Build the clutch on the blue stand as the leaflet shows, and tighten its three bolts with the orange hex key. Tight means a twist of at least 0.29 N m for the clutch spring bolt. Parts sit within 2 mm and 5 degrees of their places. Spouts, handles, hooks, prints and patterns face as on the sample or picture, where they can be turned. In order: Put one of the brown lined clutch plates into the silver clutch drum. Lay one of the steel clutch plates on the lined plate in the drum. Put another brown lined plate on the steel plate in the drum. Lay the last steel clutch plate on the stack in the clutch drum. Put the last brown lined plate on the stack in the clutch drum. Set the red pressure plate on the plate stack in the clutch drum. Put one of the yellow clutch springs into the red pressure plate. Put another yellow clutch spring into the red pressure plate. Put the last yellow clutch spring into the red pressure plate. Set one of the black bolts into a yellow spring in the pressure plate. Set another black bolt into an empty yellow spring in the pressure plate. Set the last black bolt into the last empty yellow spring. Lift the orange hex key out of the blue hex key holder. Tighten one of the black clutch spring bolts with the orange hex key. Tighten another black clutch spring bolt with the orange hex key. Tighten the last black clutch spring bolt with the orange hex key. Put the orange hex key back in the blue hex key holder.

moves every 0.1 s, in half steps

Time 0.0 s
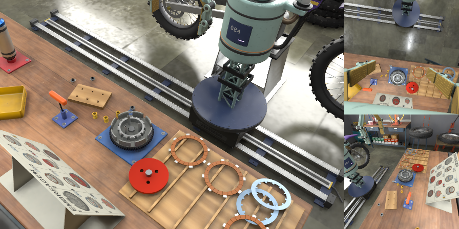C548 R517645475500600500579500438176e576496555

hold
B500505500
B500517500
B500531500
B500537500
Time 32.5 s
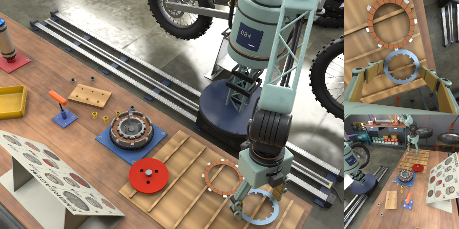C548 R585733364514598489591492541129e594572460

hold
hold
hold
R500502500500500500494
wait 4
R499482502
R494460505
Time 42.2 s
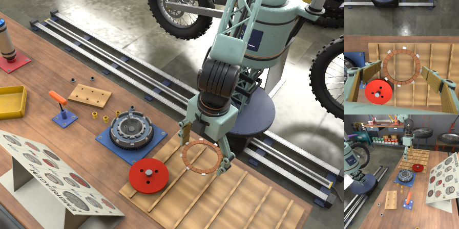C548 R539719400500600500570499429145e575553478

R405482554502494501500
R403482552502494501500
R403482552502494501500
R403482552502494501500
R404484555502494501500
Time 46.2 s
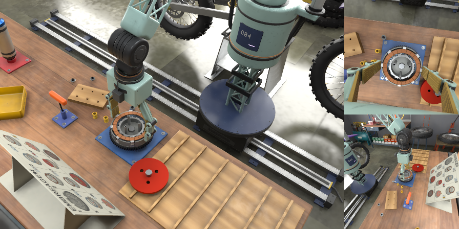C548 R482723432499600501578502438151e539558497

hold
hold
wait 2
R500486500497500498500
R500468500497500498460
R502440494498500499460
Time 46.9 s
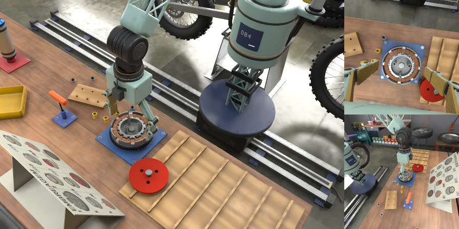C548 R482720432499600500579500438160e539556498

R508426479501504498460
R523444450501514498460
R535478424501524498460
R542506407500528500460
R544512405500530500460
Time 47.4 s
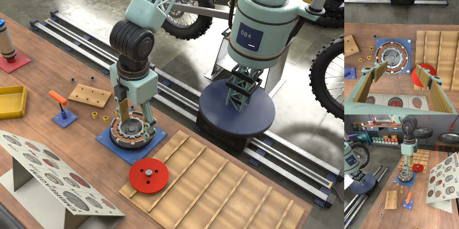C548 R488710418500600500569500428099e546555494

R545514404500528500460
R543516402500528500466
R542520407497526500500
R539524414497522500500
R529526434497516500500
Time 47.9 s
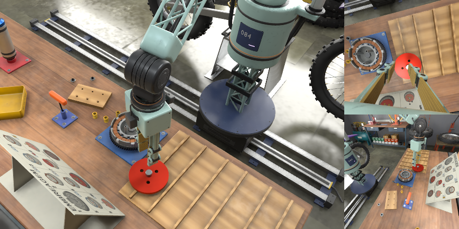C548 R499714395500600502550501413050e552569479

R520524457
R510512480494502501500
hold
hold
hold
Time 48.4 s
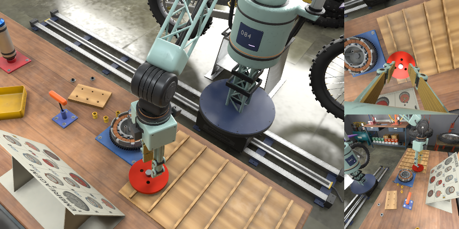C548 R501717389500600500546500411050e554573476

R499512502
R499522504
R498534503
R498536503500498500500
R499532502
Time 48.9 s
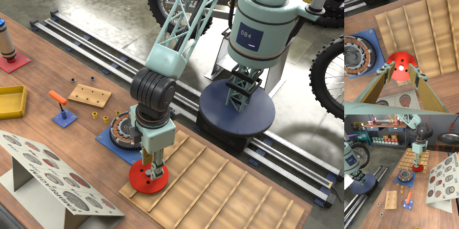C548 R501723389500600500547500412050e553576475

R500526500
R500514500
hold
hold
R500498500500500500465
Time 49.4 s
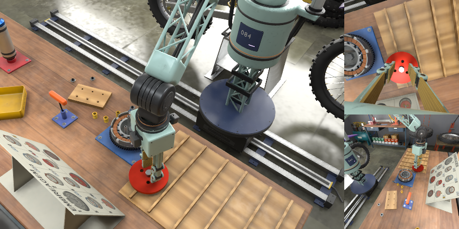C548 R501726390500600500547500412050e552578475

hold
hold
hold
hold
hold
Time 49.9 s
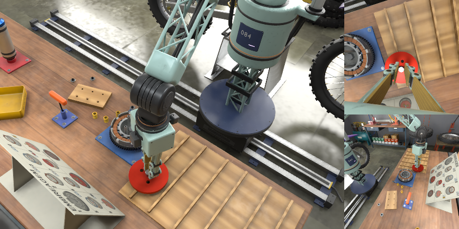C548 R501726390500600500547500412021e552578475

hold
hold
R500482500
R499460502500502500500
R494434515500508500500
R486426535500514500500
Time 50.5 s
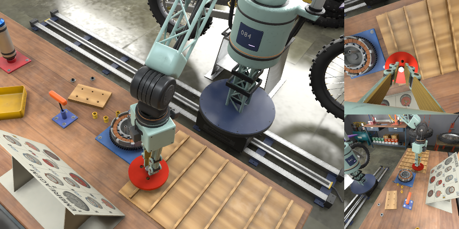C548 R500719391500600500545500411021e553573477

R477436558501526498500
R471454576501534498500
R466472585502538497500
R466472585501538498500
R465472584503540500500
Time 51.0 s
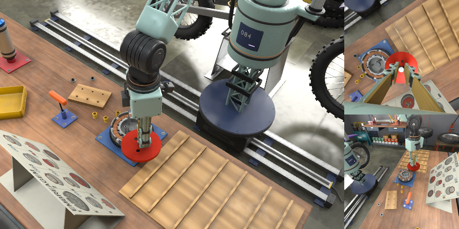C548 R493708409500600498518498402021e550556490

R466474585503538500500
R468484583503536500500
R470498580503532500500
R475514564503522500500
R481520546503512500500
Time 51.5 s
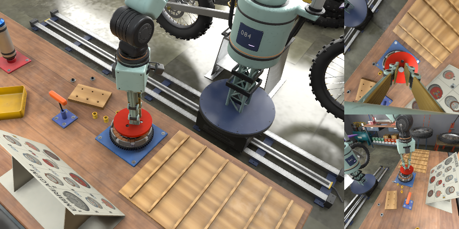C548 R485706429500600498488498401021e545547501

R490512523504506501500
R497504508
hold
hold
hold
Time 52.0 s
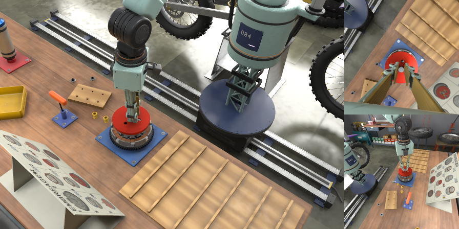C548 R484708432500600500486500401021e543548501

R500504500
R500508500
R500512500
R500510500
R499512502
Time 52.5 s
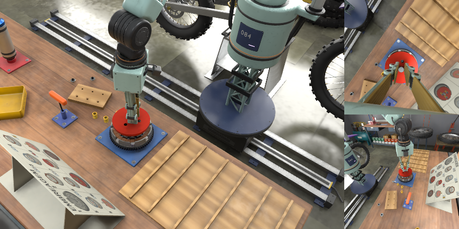C548 R484710432500600500486500401021e543549501

R499512502
R500512500
R500510500
R500510500
R500510500
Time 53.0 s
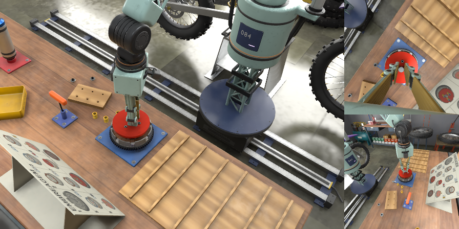C548 R484713432500600500486500401021e542551500

R500510500
R500510500
R500510500
R500512500
R500512500500502500500
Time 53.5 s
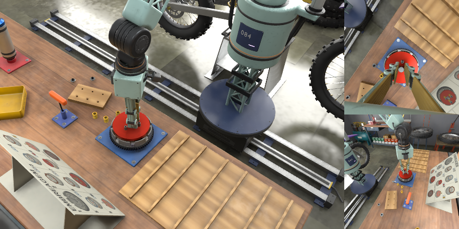C548 R484716432500600500486500401021e541553499

R500512500
hold
R500502500
hold
hold
R500502500498500499515
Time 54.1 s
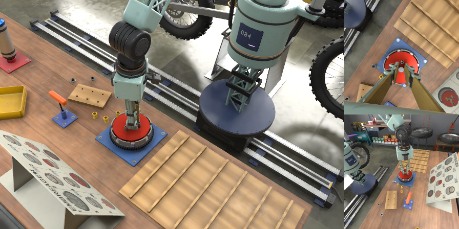C548 R484718432500600501485501401021e541554498

hold
hold
hold
hold
hold
R500482500
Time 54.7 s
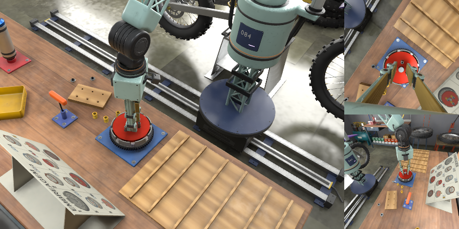C548 R484718432500600500485500401036e541554499

R499462502
R488436509
R471430518
R445458536
R424502551
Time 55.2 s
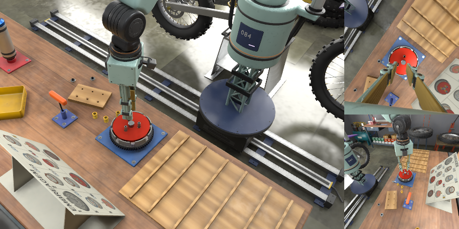C548 R478705436500600500485500401036e541547505

R414538555
R416548555
R430562547
R442576537
R462570524
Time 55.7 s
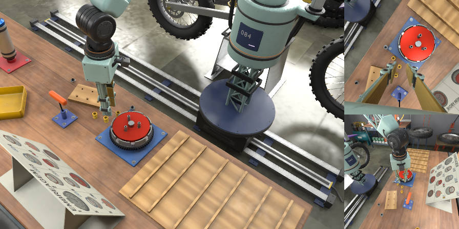C548 R459718449502600500485500401036e526559509

R478550513
R492524507
R499510502
hold
hold
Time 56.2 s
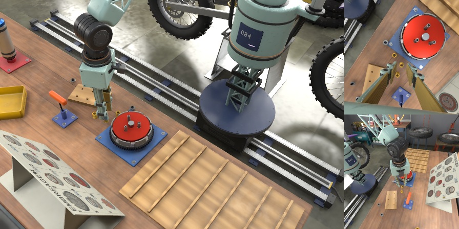C548 R456725450501600500485500401036e523563509

R497514500
R497528500
R497538500
R498532499
R500516500
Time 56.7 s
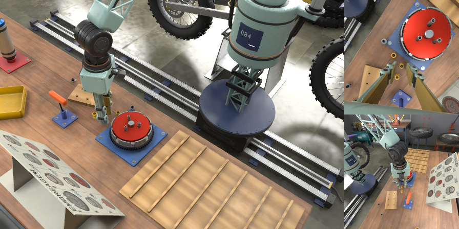C548 R456731450501600500485500401036e521567508

R500508500
hold
R500500500499500502478
hold
hold
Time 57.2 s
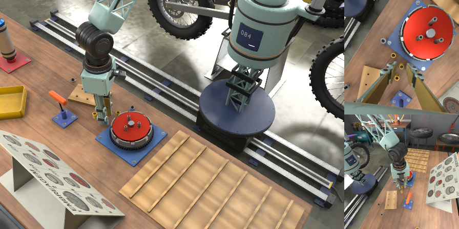C548 R456732450500600500485500401032e521567508

hold
hold
hold
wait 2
R500482500
R501460498
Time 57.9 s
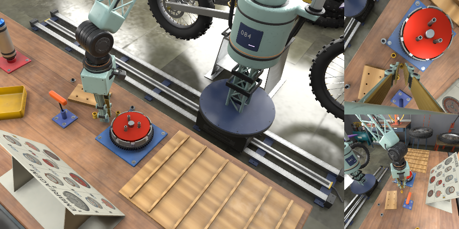C548 R456730450500600500485500401017e521566508

R509428494
R520412487
R546416475
R570434460
R584452451
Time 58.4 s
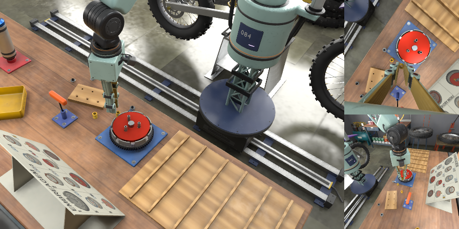C548 R467711444499600499485499401017e531552509

R588458449
R591470448
R587486450
R567504460
R545516474
